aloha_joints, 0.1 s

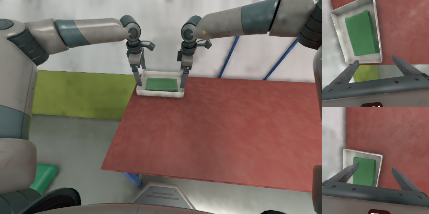R joints 117 18 -116 87 -77 68 -26, 716 -73 170, 27 0 -96, -96 1 -27, 128. L joints 108 32 -100 92 91 -80 -32, 715 173 169, 27 -1 -96, -96 1 -27, 128. Torso joints 595. Base. Head 5 47. Camera 136 8 520, 68 6 -73, 8 -100 0
[1.877, 0.565, -1.750, 1.598, 1.596, -1.403, -0.552, 1.00, 2.050, 0.308, -2.033, 1.511, -1.340, 1.195, -0.446, 1.00, 0.595, 0.000, 0.000, 0.000, 0.085, 0.819]

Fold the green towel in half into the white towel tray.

[1.912, 0.598, -1.740, 1.636, 1.663, -1.457, -0.557, 1.00, 2.094, 0.371, -2.029, 1.573, -1.273, 1.239, -0.472, 1.00, 0.597, 0.000, 0.000, 0.000, 0.084, 0.819]
